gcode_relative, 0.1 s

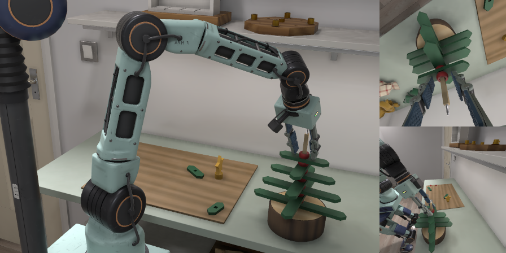R 443 -340 251, 47 -12 -88, 25 97 0, 44. Base. Camera -661 -467 746, 85 36 -38, 39 -92 2

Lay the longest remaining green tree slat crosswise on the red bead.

G91 G1 X-10.0 Y8.1 Z2.3 A0.1 B0.2 C-0.8 S43.8
